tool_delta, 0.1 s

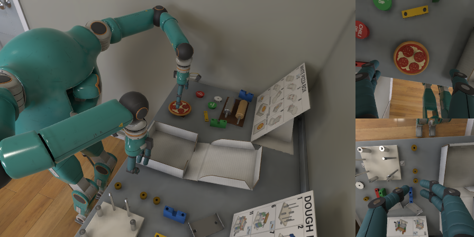R -78 598 426, 1 100 0, 34 0 94, 20, tips 0 -19 145, 12 18 146, -12 18 146. L 63 692 905, 1 100 0, -22 1 -98, 126, tips 0 81 142, 12 -79 144, -12 -79 143. Base. Camera 798, 4 68 73, 100 -7 0

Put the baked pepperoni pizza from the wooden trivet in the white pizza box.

R500500500500500500501t500500500i500500500m500500500 L497488508500500499500t500499499i500499500m500499500 B500500500
